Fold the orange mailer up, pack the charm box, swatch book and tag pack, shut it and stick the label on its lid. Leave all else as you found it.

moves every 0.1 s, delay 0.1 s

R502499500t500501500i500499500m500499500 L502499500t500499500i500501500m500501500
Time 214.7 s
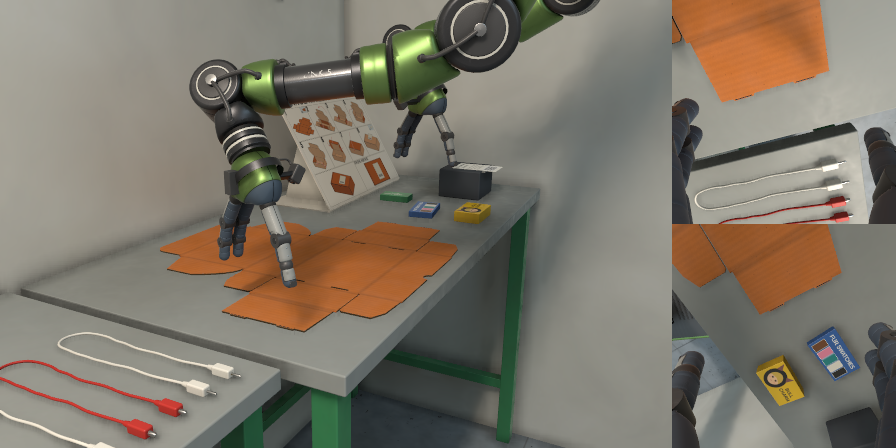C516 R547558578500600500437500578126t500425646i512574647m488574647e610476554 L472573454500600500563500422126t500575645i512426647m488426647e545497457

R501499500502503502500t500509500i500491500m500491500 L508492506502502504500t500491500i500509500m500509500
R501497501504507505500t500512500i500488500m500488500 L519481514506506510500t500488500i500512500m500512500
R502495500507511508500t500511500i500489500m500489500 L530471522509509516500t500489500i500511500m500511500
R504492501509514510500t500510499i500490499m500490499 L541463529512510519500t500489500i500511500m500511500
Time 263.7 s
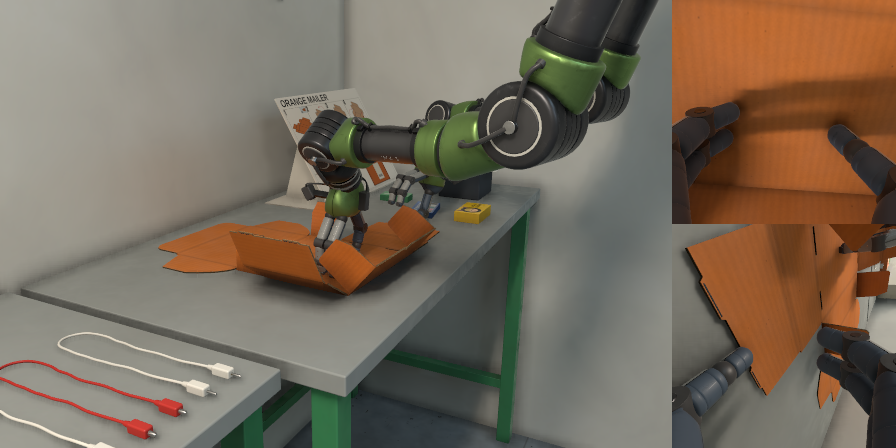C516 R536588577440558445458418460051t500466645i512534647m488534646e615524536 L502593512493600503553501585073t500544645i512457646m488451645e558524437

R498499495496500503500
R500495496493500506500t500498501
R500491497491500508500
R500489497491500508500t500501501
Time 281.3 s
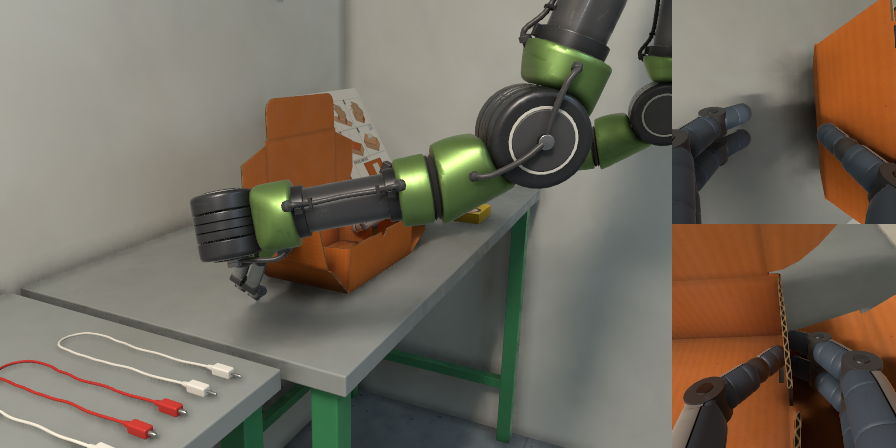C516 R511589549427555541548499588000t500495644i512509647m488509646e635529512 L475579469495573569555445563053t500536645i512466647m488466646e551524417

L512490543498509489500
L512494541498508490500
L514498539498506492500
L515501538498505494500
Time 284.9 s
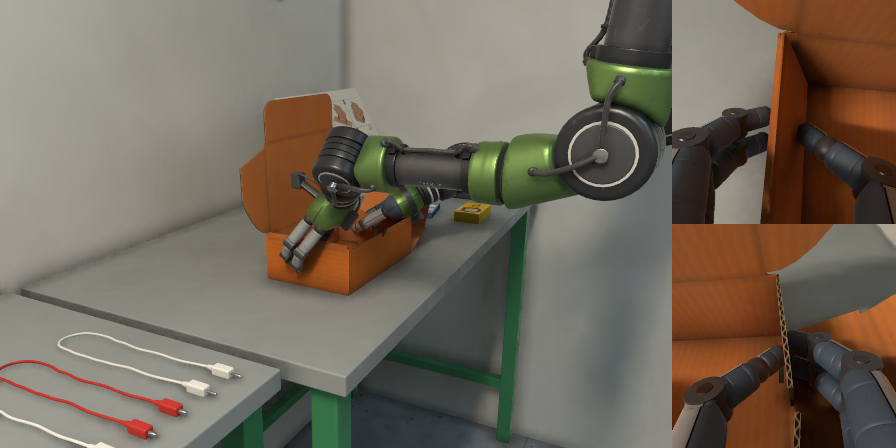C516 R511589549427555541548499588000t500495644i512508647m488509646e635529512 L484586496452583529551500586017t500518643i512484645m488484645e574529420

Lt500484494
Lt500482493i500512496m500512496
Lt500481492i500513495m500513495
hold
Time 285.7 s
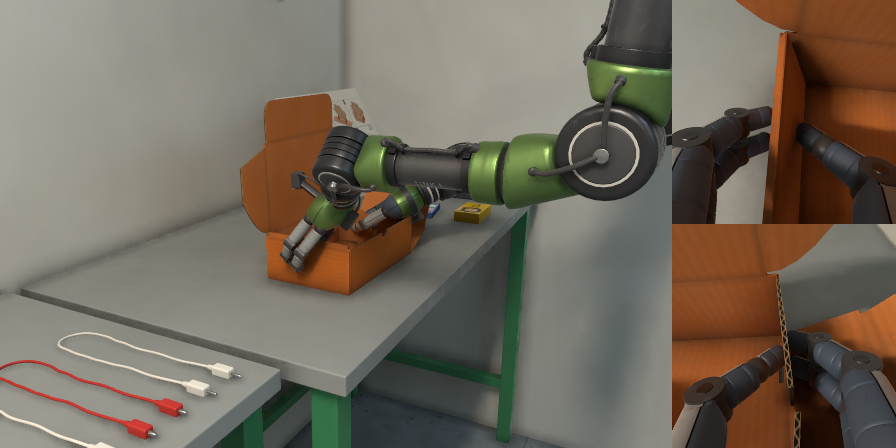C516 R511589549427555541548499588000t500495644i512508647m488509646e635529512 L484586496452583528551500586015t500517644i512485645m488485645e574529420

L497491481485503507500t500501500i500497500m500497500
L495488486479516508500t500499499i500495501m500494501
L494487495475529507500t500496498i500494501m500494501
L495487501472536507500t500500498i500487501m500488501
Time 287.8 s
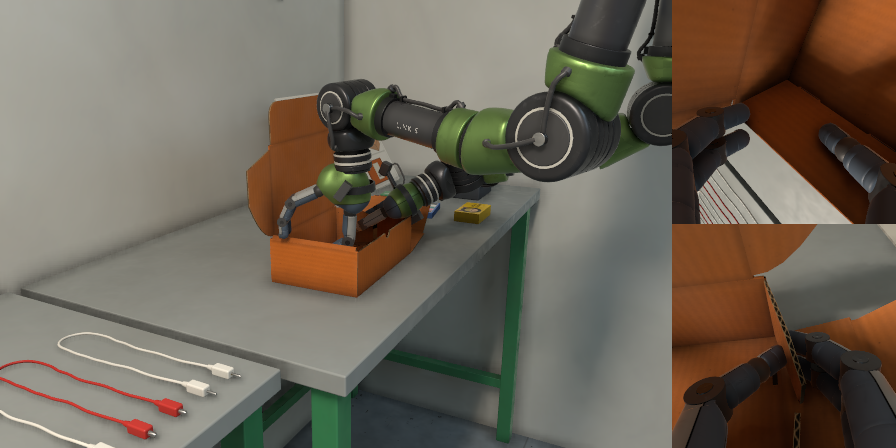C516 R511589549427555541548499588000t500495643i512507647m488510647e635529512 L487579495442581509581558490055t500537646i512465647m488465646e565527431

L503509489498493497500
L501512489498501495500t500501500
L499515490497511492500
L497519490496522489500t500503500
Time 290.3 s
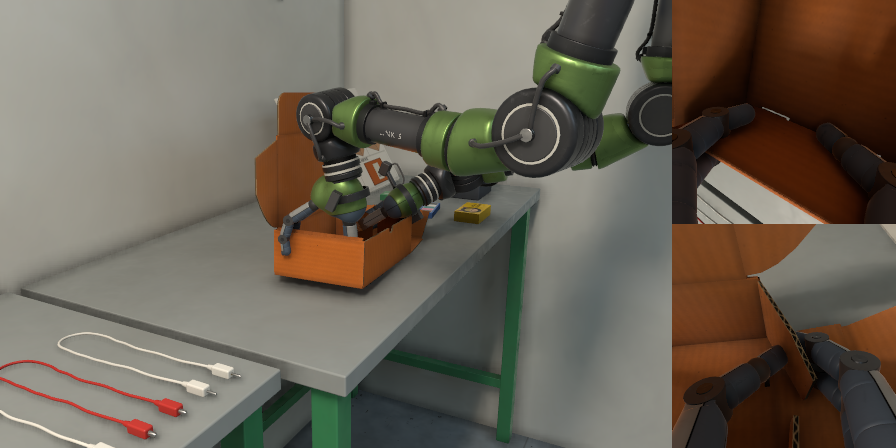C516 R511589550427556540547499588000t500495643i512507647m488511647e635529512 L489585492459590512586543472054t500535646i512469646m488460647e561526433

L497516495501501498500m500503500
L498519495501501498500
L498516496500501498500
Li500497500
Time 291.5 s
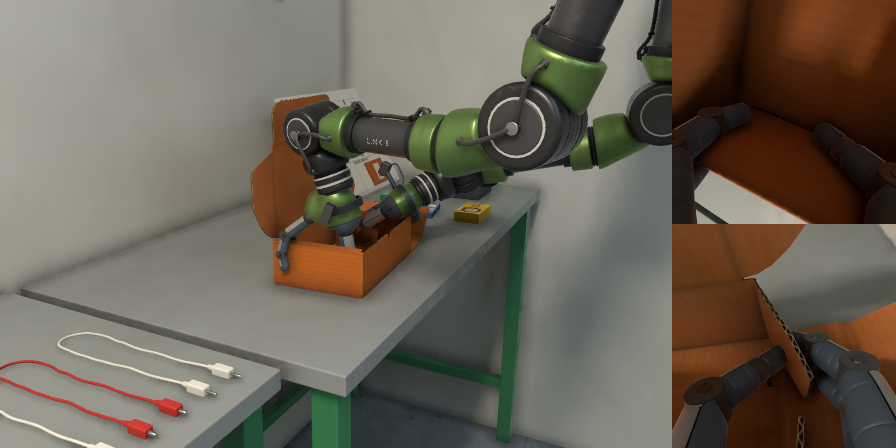C516 R510589549427555541548499588000t500495643i512506647m488511648e634529512 L489590491468594511590534474054t500533645i512465646m488459647e557524435

hold
hold
hold
L497505500501499501500t500499500i500504500m500506500
L496502503503498504500t500489498i500511499m500513499
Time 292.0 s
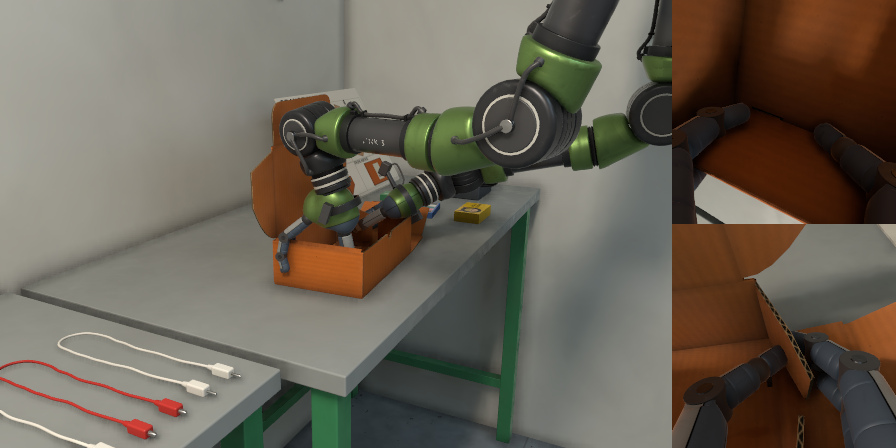C516 R510589549427555541548499588000t500495643i512506647m488511648e634529512 L489591491469595509591532473054t500533645i512465646m488459647e555523436

L495500503505498508500t500478494i500519496m500522497
L495499503507498511500t500470489i500524493m500527494
L496498502507499513500t500477492i500519495
L496498502508499514500t500490497i500506499m500519496
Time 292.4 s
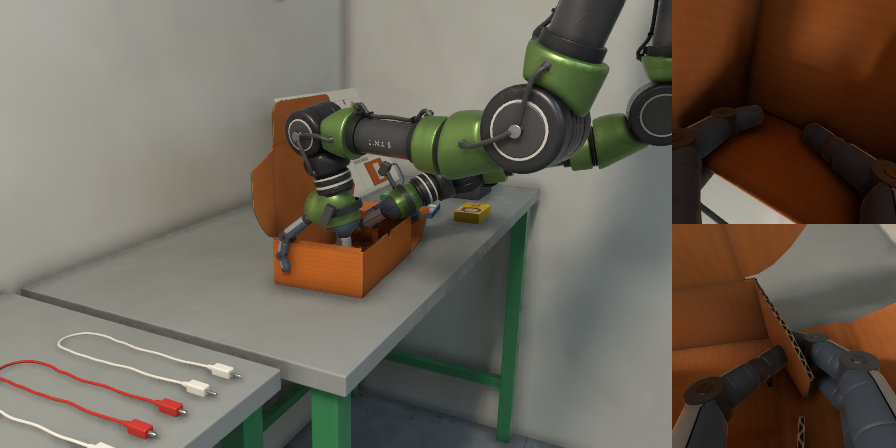C516 R510589549427555540548499588000t500495643i512507647m488511648e635529512 L488590492462592513589540478030t500521642i512480644m488467646e559525434

L496498501507500514500t500501502i500494503m500512498
L496499501508500515500t500506503i500490504m500509499
L497498500508501515500t500508503i500489503m500505499
L497498500508501515500t500509503i500489502m500503500
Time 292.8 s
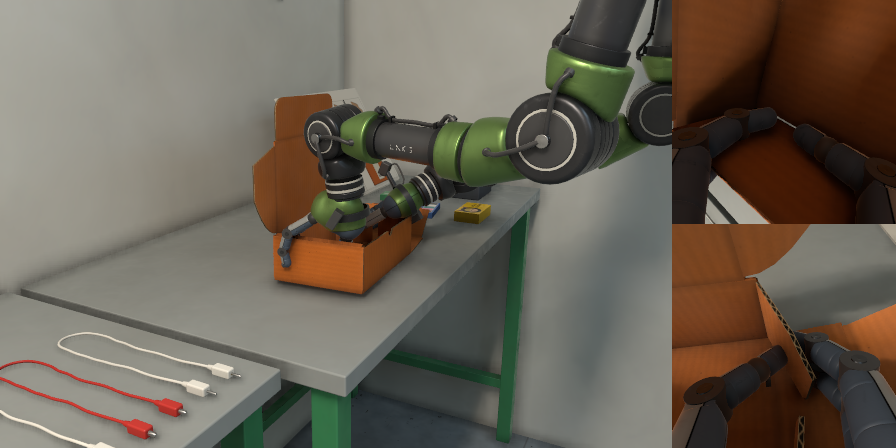C516 R511589549427555540548499588000t500495643i512507647m488511648e635529512 L486589493448584519582555482022t500517641i512485643m488472646e565527429

L498497500507501511500t500508503i500489502m500501500
Lt500507502i500488502m500498500
Lt500506502
Li500488502m500496500
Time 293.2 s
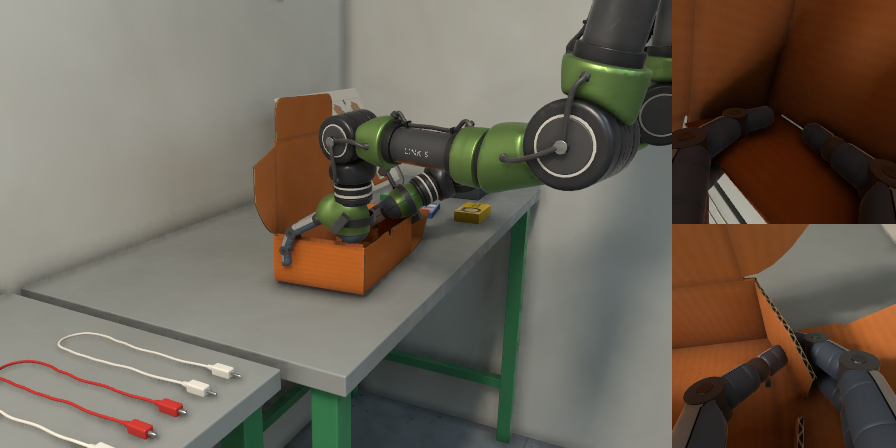C516 R511589549427555540547499588000t500495643i512507647m488511648e635529512 L486589493441578521577563485027t500523644i512483644m488475646e569528426

hold
Lt500506502i500487502
L499502500505502505500m500495500
L499506500506502507500t500507501
L499510500506502508500
L499513500507502508500
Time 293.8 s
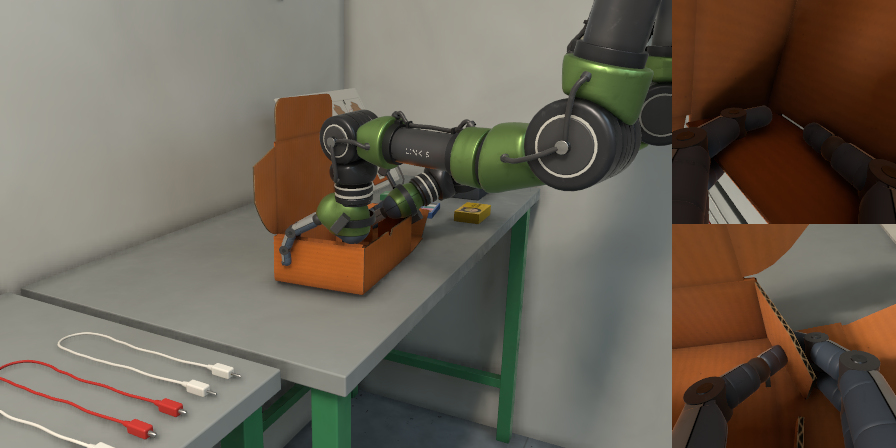C516 R510589549427555540548499588000t500495643i512507647m488511648e635529512 L486589493440577521576563485029t500524644i512482645m488475647e569528426

L500512501506502508500
hold
hold
hold
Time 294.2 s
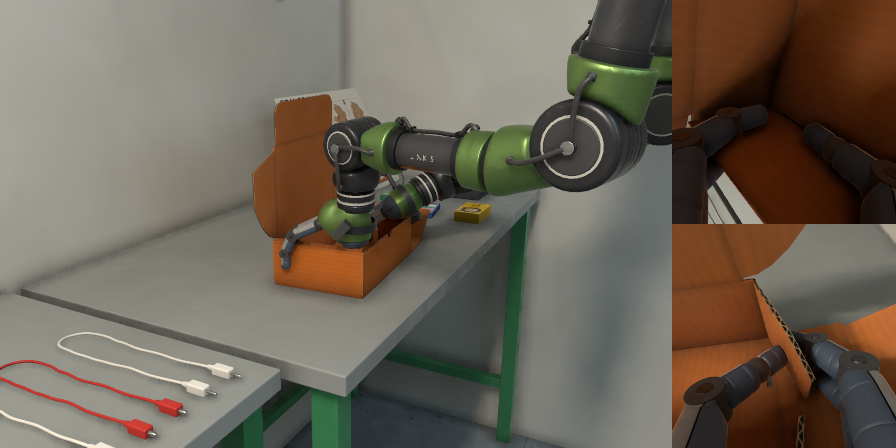C516 R510589549427555540548499588000t500495643i512506647m488512648e634529512 L486590493438575522575565487031t500524643i512478646m488474647e570528425

hold
L499510501506503509500
L499511501507503511500
L499511500508504512500
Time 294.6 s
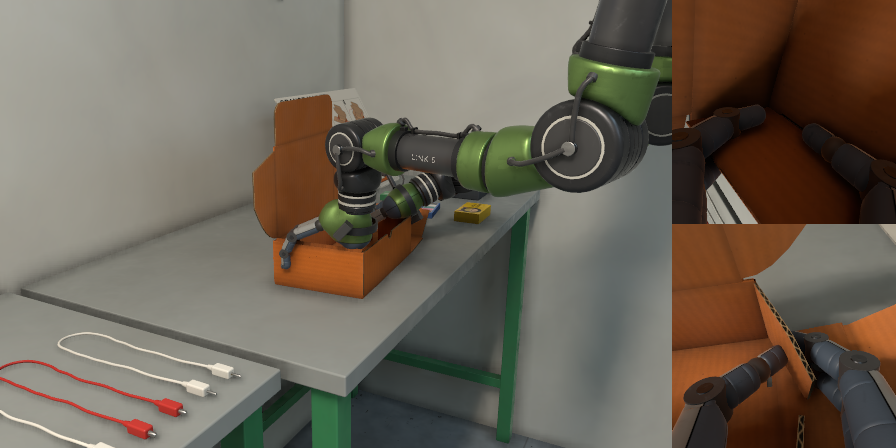C516 R510589549427555541548499588000t500495643i512507647m488512648e634529512 L486591493437574522574567488031t500523643i512477646m488473647e570528425

L499512500508505513500
hold
hold
hold
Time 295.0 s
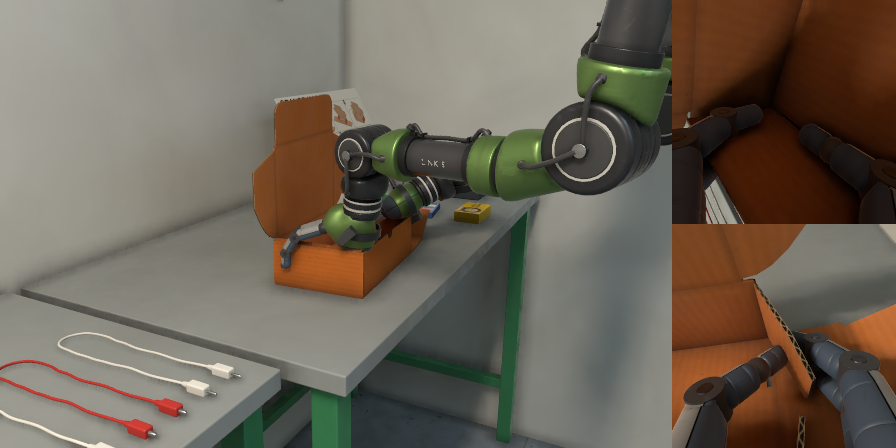C516 R511589549427555541548499588000t500495643i512507647m488512648e634529512 L486591493432570523570571491031t500521642i512475646m488472647e572529423

hold
L497507501505504511500
L496502502506503515500t500511504i500494500m500497500
L494498503506503518500t500513504i500492500m500495500
L494495503507502520500t500513503i500490500m500493500
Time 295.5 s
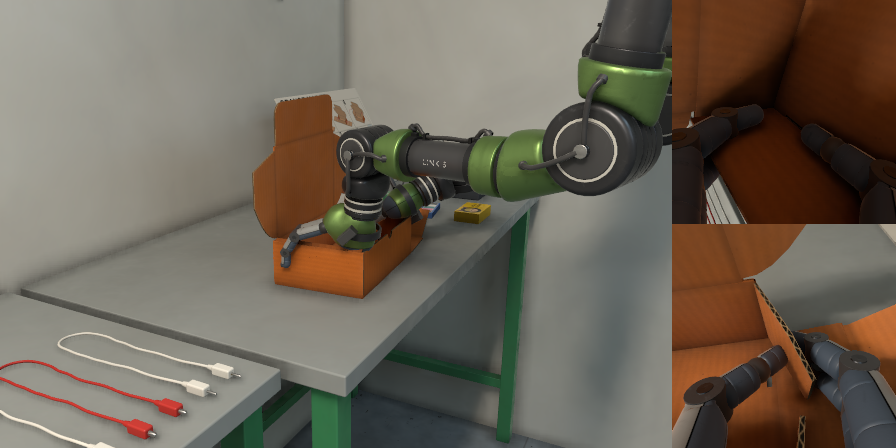C516 R510589549427555541548499588000t500495643i512507647m488512648e634529512 L485590493430568523568573491032t500523643i512476646m488473647e573529423

L494494502508502521500t500512502i500489501m500492500
L496493502509501520500t500510501i500488501m500492500
L497493501509500519500t500507501i500490501m500492500
L498493500509500517500i500492500
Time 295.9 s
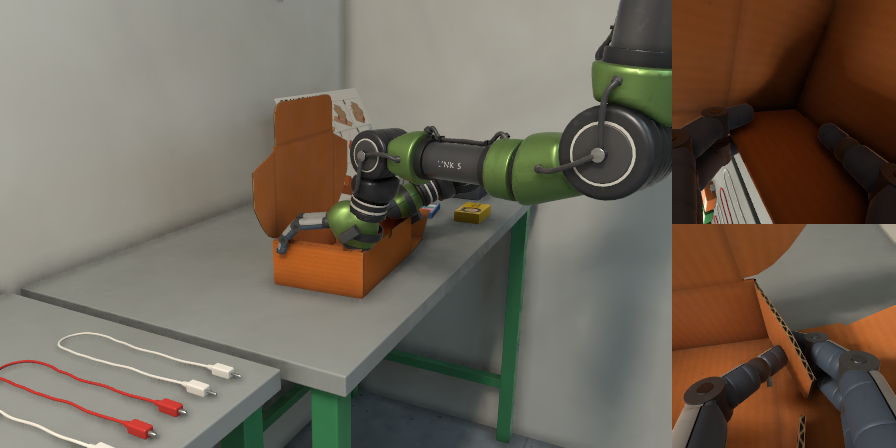C516 R510589549427555540548499588000t500495643i512507647m488512648e634529512 L484586494422556527557582496054t500538645i512467647m488467647e576529420

L500495498509499514500m500495500
L501497497508497510500t500496499i500504499m500503499
L502500495507495505500t500486497i500513498m500512498
L502503494506495502500t500475494i500521496m500520496
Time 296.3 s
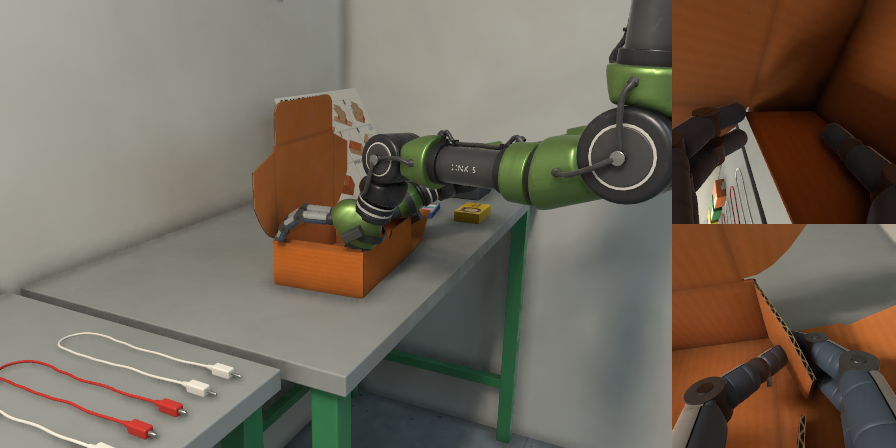C516 R510589549427555540548499588000t500495643i512507647m488512648e635529512 L484583494417546530549587503058t500539646i512463646m488464646e580529416

L502503495505496501500t500473492i500521496m500520496
Lt500506502i500493502m500493502
Lt500516504i500485503m500485503
Lt500520504i500480503m500482503
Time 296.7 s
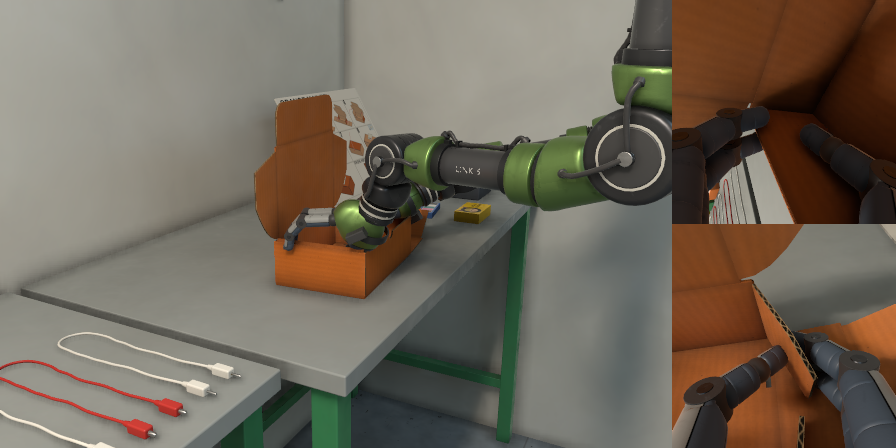C516 R510589549427555540548499588000t500495643i512506647m488512648e635529512 L484582493416546529550586509031t500525643i512477645m488476645e582529415

Lt500514502i500484502m500492501
Lt500509501i500496500m500499500
L502503499498498498500t500506500i500501500m500501500
L506500497494495493500t500503500
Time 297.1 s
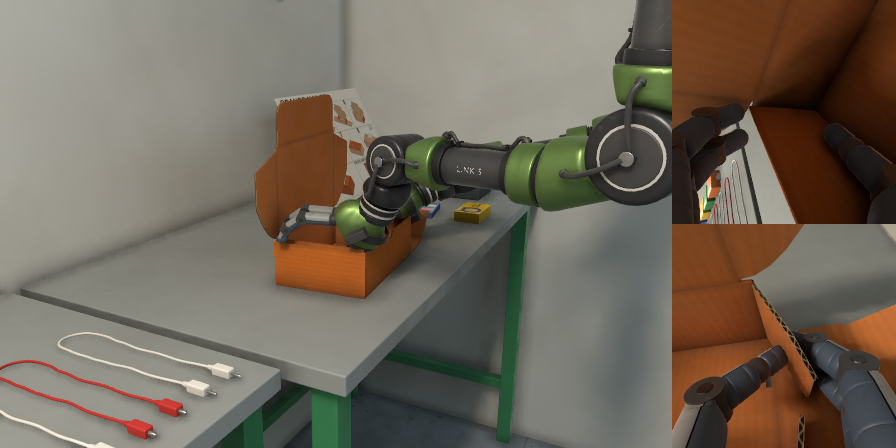C516 R510589549427555540548499588000t500495643i512506647m488512648e634529512 L484582492416546528550586509063t500542646i512461647m488464647e582529414

L509498496490493487500t500500499i500502500
L510499496488494482500t500498500
L508500497488497479500t500500499i500503499m500503499
L504500498488500477500t500496499i500506499m500505499
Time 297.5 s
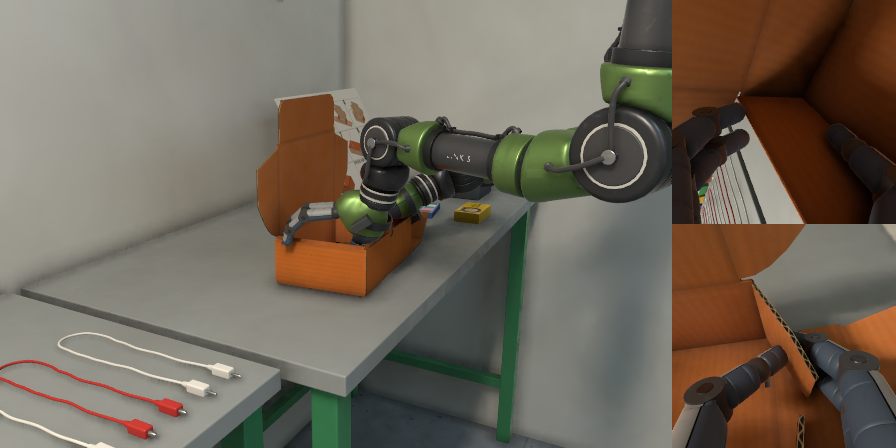C516 R510589549427556540547499588000t500495643i512506647m488512648e634529512 L487582491422561517562578504064t500543646i512461647m488465647e579529417

L502500499489501476500t500496499i500508499
L500499499490502475500t500495500
L500501500491502476500
L499505500492502478500
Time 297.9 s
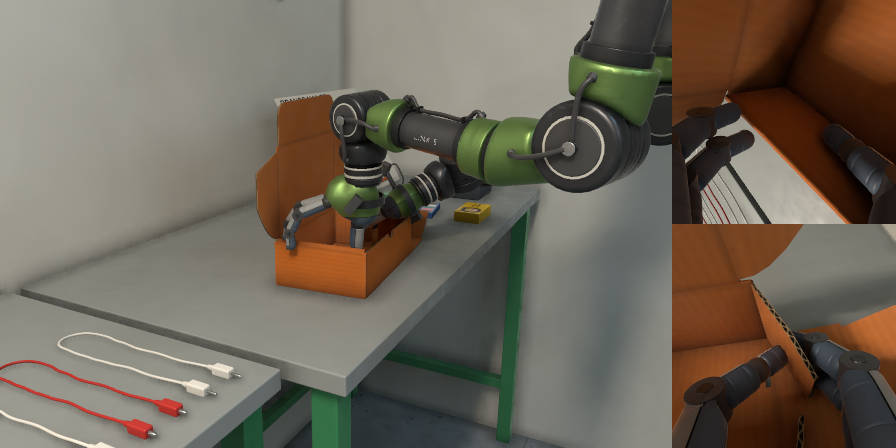C516 R510589549427555540548499588000t500495643i512506647m488512648e634529512 L489581490441580510580560495060t500540645i512458646m488469646e571528425

L498508500493501483500
L498510500
L498511500497500493500t500498500i500514501m500503500
hold
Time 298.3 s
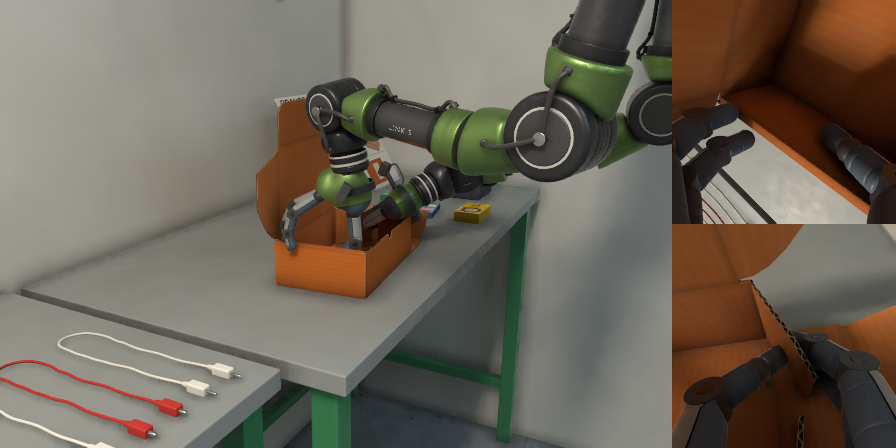C516 R510589549427555540548499588000t500495643i512506647m488512648e634529512 L489580490453588506588547491059t500538646i512456645m488469646e564526431

hold
Lt500498499i500515501m500502500
Li500516501
hold
Rt500512494i500489494m500485493 Lt500498500m500501500
R505519496t500504498i500496498m500495498 L498514500498500495500t500499500
R504518494t500499500i500501500m500501500 L499517501i500515501m500499500
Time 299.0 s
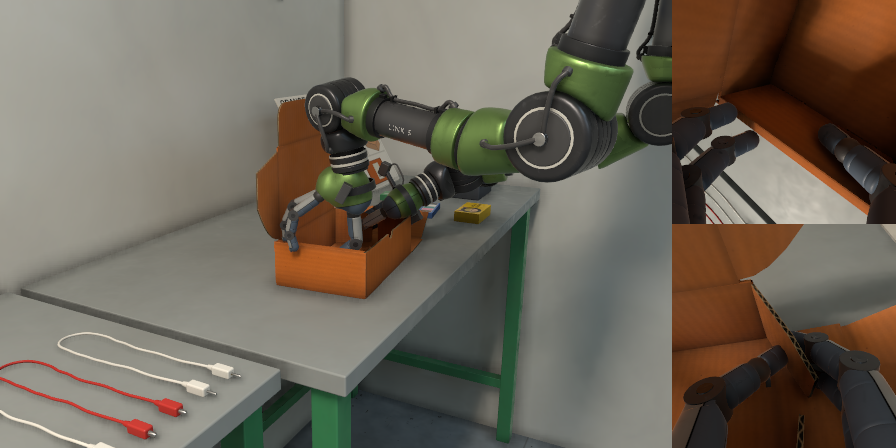C516 R510589549427555540548499588000t500495643i512507647m488512648e634529512 L489580489453588506588547491055t500536645i512456645m488473646e564526431

R503517491t500498500i500502500m500502500 L500520501497500494500t500501500
R503512490t500496501i500503500m500503500 L500521500t500502500i500511501m500493500
R505492492t500495500i500504499m500503499 L499521500i500512502m500493501
R509469495t500485501i500514499m500510498 Lt500500501i500514503m500493501
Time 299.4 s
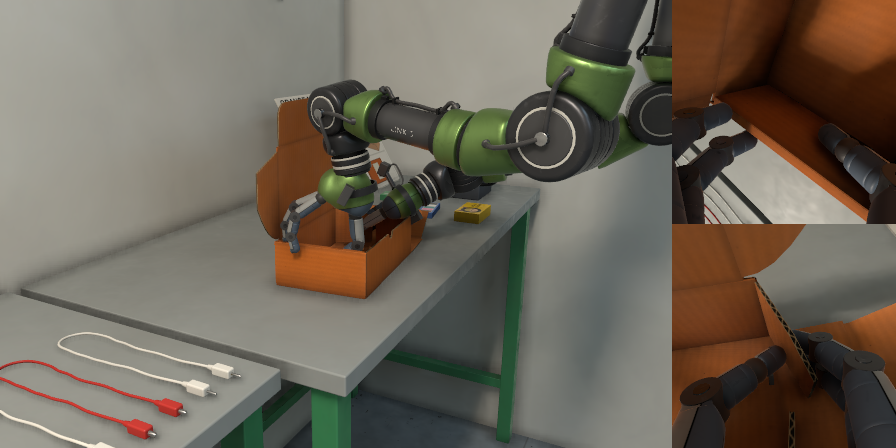C516 R511589548428557540548499588003t500492643i512510647m488516649e634529512 L490582490453588506588547492059t500537645i512451644m488470646e564527431

R511448501499501506500t500478502i500522499m500515499 Li500518504
R507453505501499505500t500477502i500522500m500517499 Li500527503
R505474504 Li500536502
Rt500492500i500507500 Li500542501
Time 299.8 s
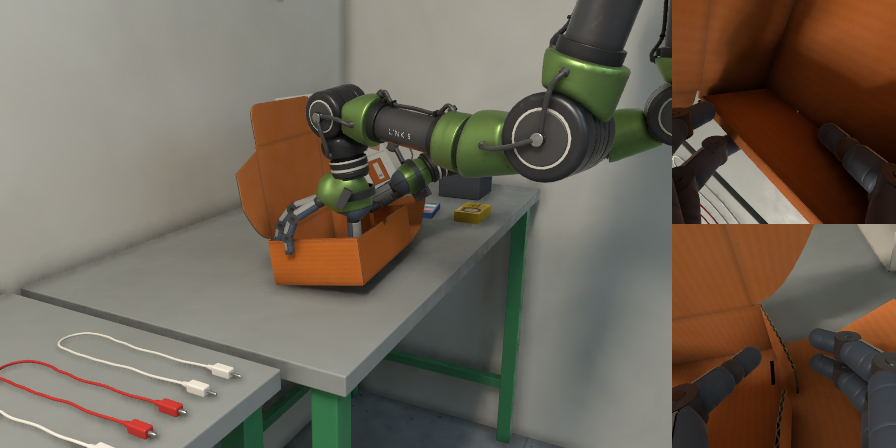C516 R514576548426556539548503587043t500470646i512530646m488531647e641529509 L490583491453588506588547491068t500537646i512440644m488465647e564527431

Ri500502500m500502500 Li500546500
L500514497498500493500i500549498
Rt500499500 Li500552496
Li500553494
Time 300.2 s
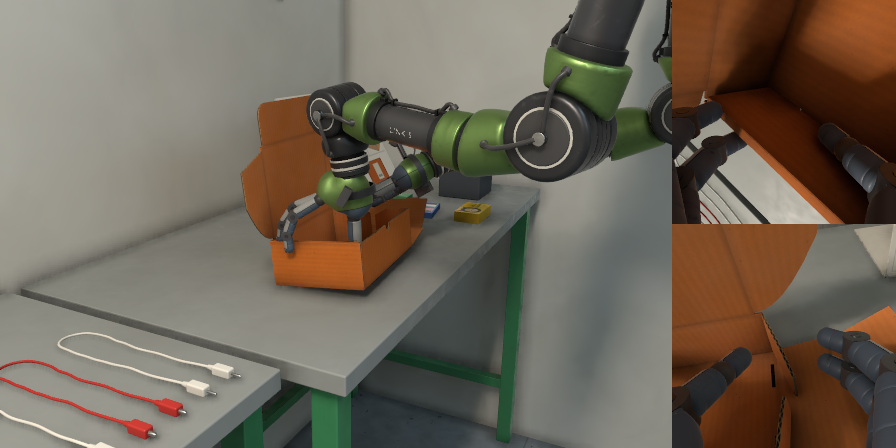C516 R515575548426555539548503588052t500465645i512534646m488534647e642529509 L489582490452588506587548491065t500537646i512445646m488465647e564526431

Li500553493
Li500552491
L498502501500500500500
Li500549490
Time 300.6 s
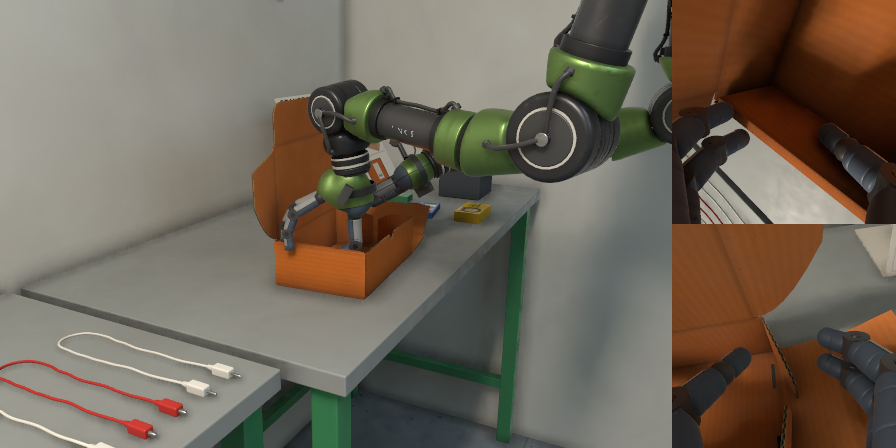C516 R515575548426554539548503588052t500465645i512534646m488534647e642529509 L489581490451587507587549492061t500537646i512453647m488465647e564527430

Li500547489
L502507499i500540488
hold
R502496500 L505509498498501495500t500499499i500537488
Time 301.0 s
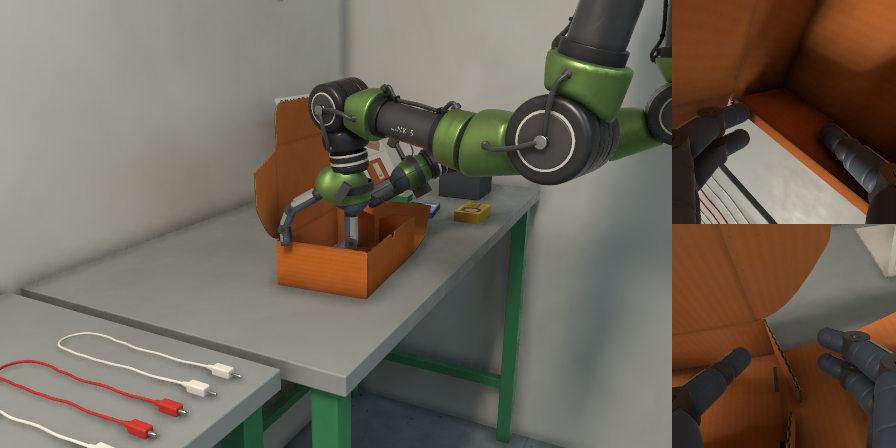C516 R514575548426555539548503588052t500465645i512534646m488534647e642529509 L488580491449586507585552493056t500538646i512465647m488465647e565527430

R505486502 L506513498497502493500
R511475508497499499500 L506518497497502492500
R526467523490495498500 L507522496497502491500
R540467537483491496500 L508526495496502490500t500499500i500534490
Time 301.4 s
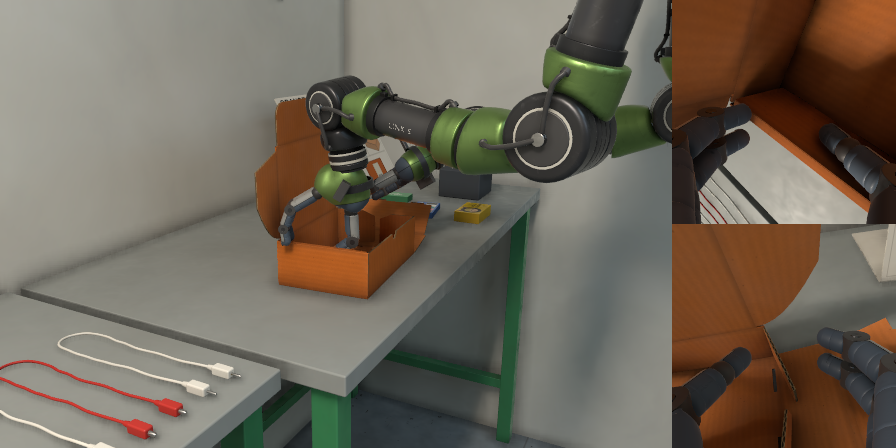C516 R516570549426556537547505588052t500465645i512534646m488534647e643529508 L488579491451587507586550492055t500537645i512466645m488465647e564527431

R548474550478488495500 L508530495495502488500
R548486556475487495500 L507531495495501488500i500538491
R541505561475487494500 L505531495i500542492
R533522563476488494500 Li500544493
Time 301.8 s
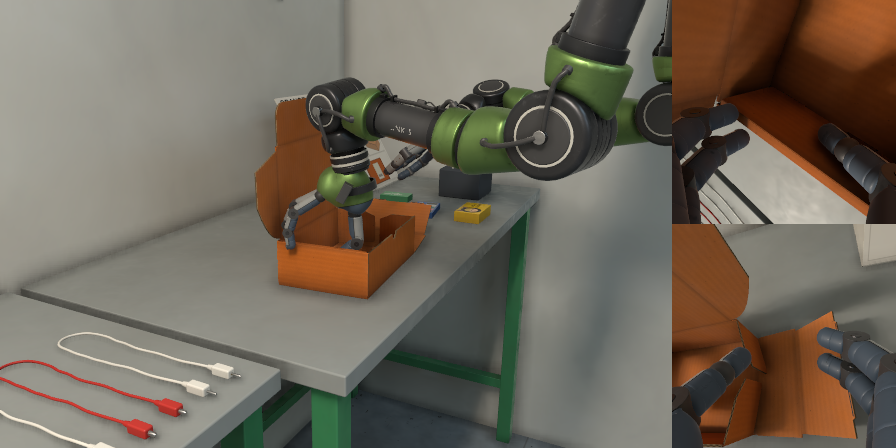C516 R532562564425565512536525590052t500465645i512534646m488534647e638529508 L490581490454588507588547490059t500536645i512456644m488465647e563526431

R526533563477488494500
R521533557479489495500 Lt500501501i500545494
R513523539486493496500 Lt500501500
Li500545494
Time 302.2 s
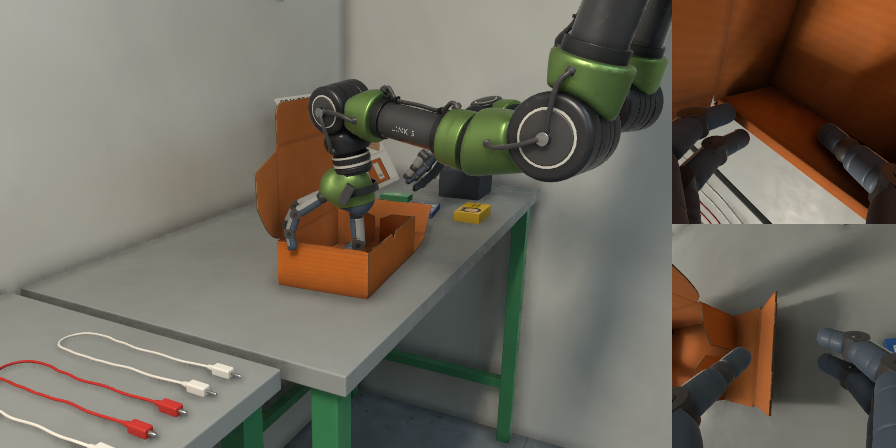C516 R542572584429569484526546585052t500465645i512534646m488534647e625527529 L491581490453588507587548491060t500537646i512454644m488465647e564527430

R500504506498499498500 Li500545495
hold
Li500544495
R496502500 L500527496
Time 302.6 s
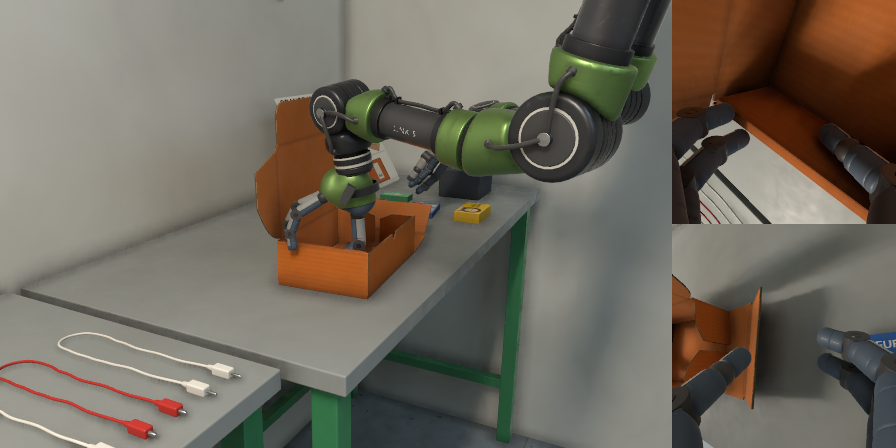C516 R544573586430569481525549584052t500465645i512534646m488534647e623525536 L491581490453588507587548491061t500537645i512454644m488465647e564527430

R497512499503503495500 L500524497
R499527498506507488500 L500519497i500545495
R500539496509510483500 L500518497
R501543496511511481500
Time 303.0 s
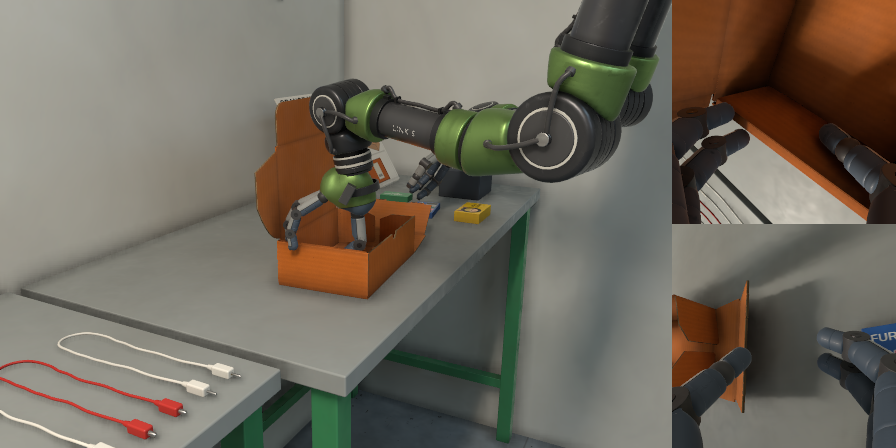C516 R544578586435575486532543584052t500465645i512534646m488534647e623526534 L491581490453588507588547490061t500537645i512454645m488465647e564527430

R498534490508508487500
R492517483503503496500 L501520497
R486501477496496506500
R481490475490490514500
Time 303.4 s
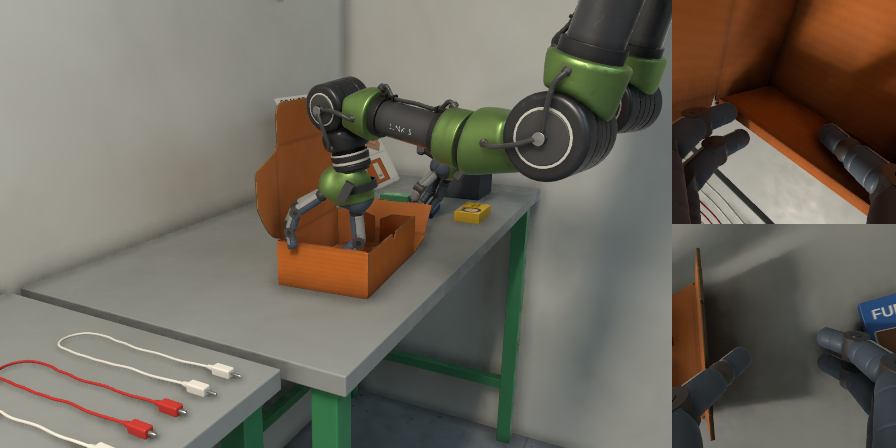C516 R543588583444583497543533584052t500465645i512534646m488534647e625527528 L491580490455589506588546490060t500537645i512455646m488465647e564527431

R477485472486486514500
R473481470485486508500
R470481468487487501500 Li500544493
R469482466489488496500t500499500
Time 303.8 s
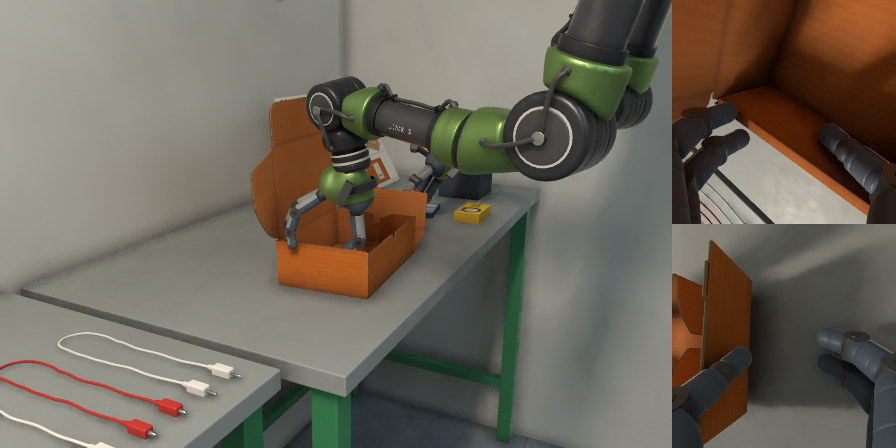C516 R536582573436573476526550583052t500465645i512534646m488534647e622526531 L491580490455589506588546490060t500537645i512455646m488465647e564526431

R469485464490489493500
R470487464491489492500
R471491464492490492500t500496501
R472494466493491492500 Li500544492
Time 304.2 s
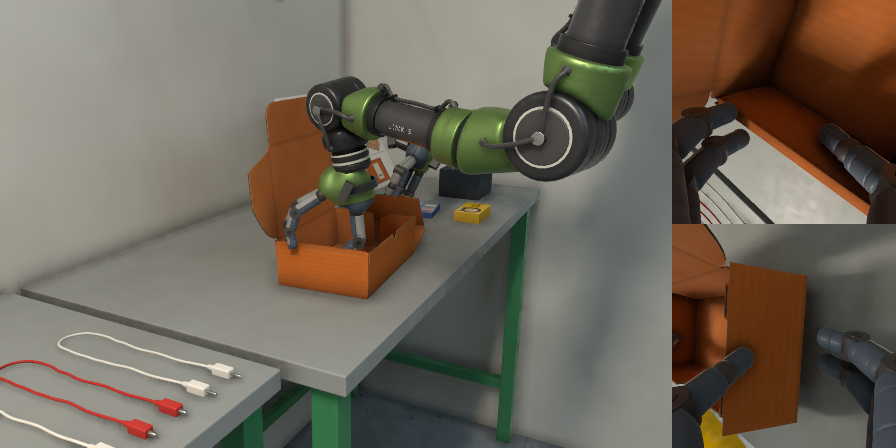C516 R527577561445574460519557580050t500467645i512534646m488534647e616525534 L491580490455589506588546490060t500537645i512455646m488465647e564526431

R474498466494493493500t500496501
R477500467495495495500t500499500
R478505465t500501500
R480510465498498498500m500493500
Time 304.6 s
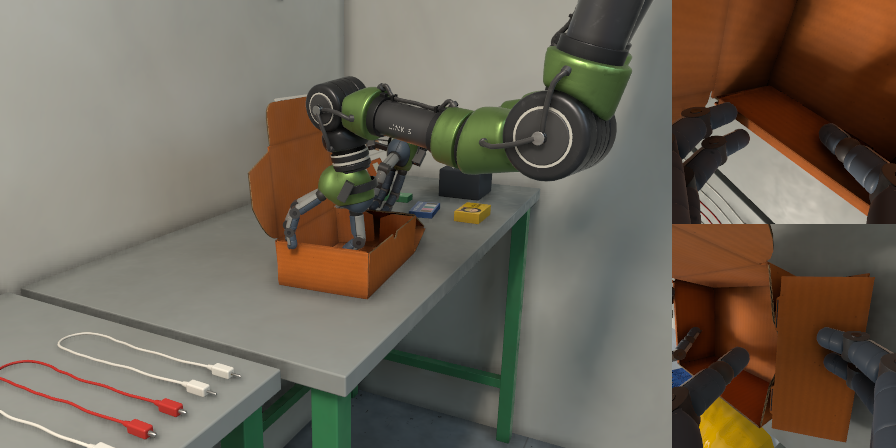C516 R519575550455575452518561577056t500463646i512534646m488538647e610523535 L491580490455589506588546490060t500537645i512455646m488465647e564526431

R481514471509502494500m500495500 Li500545492
R482517480523507487500
R486519486537512490500
R490519490545516500500 Li500544492
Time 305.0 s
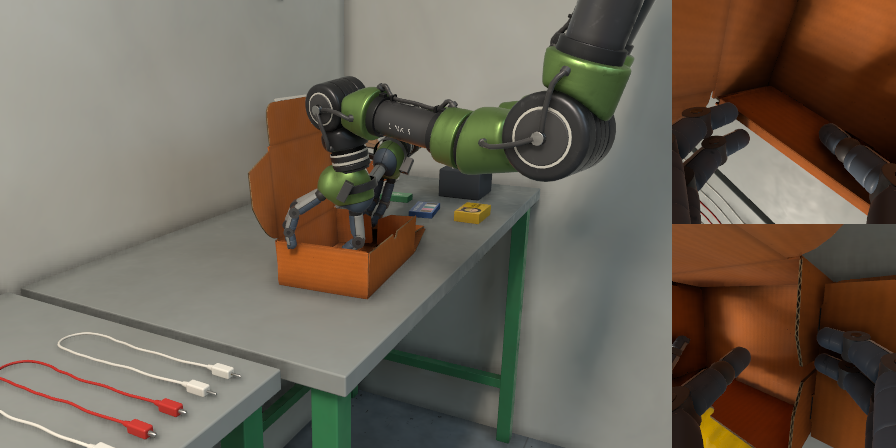C516 R513580541461585464525547584051t500464646i512534646m488532646e609524530 L491580490455589506588546490060t500537645i512456646m488465647e564526431

R495513494538512506500m500502500
R497506498524507507500
R498502501510503504500m500503500
R498502501m500503500
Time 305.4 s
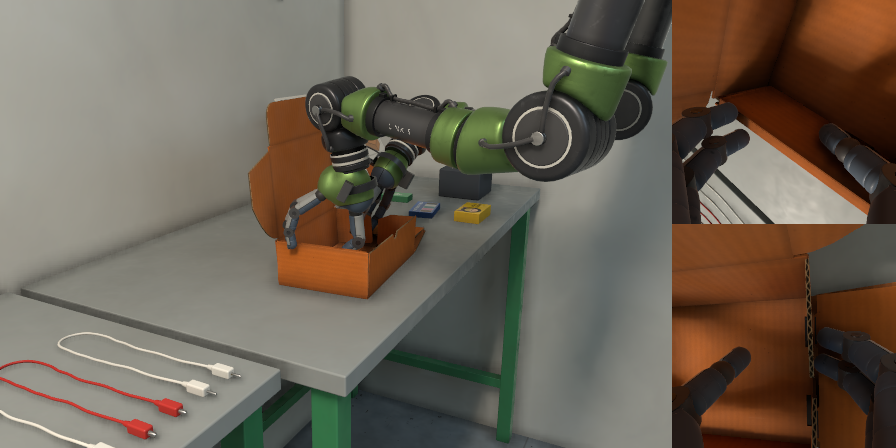C516 R512584540456589504536513593051t500464646i512534646m488532646e620528519 L491580490455589506588546490060t500537645i512456646m488465647e563526431

Rm500504500
hold
Rm500503501
Rm500503501
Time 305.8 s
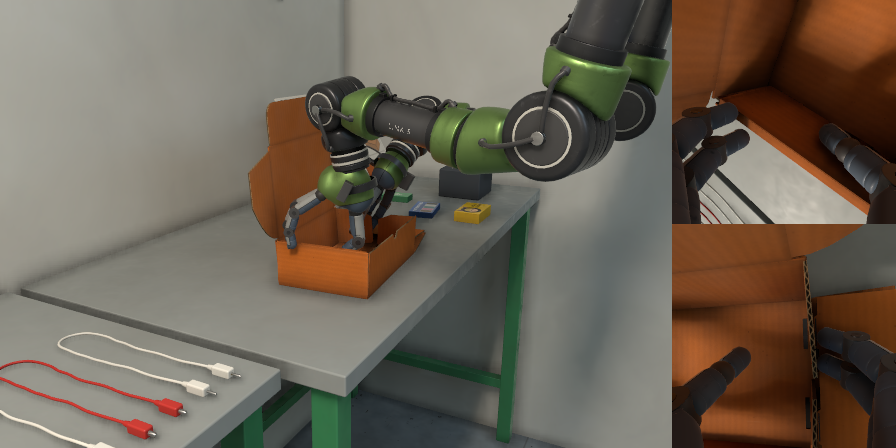C516 R512584540455589506536512592052t500464646i512534646m488534646e621528518 L491580490455589506588546490060t500537645i512456645m488465647e563526431

R497502500
hold
hold
R498502501
